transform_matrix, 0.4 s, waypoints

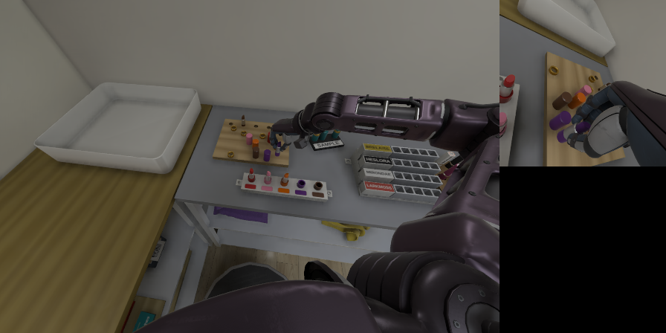R 465 -202 109, 1 0 -100, 85 53 1, 9, tips 13 26 104, 20 49 105, 5 47 105, -8 35 47, -18 35 43. Head -14 54. Camera 121 -21 528, 56 -14 -81, -25 -97 0
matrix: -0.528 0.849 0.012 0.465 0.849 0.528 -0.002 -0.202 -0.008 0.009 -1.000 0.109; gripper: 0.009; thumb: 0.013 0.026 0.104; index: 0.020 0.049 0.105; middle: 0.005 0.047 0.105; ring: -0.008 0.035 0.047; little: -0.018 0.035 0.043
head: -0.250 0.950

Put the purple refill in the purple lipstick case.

matrix: -0.656 0.755 -0.002 0.377 0.755 0.656 0.002 -0.244 0.003 0.000 -1.000 0.093; gripper: 0.000; thumb: 0.013 0.040 0.100; index: 0.019 0.044 0.103; middle: 0.005 0.040 0.102
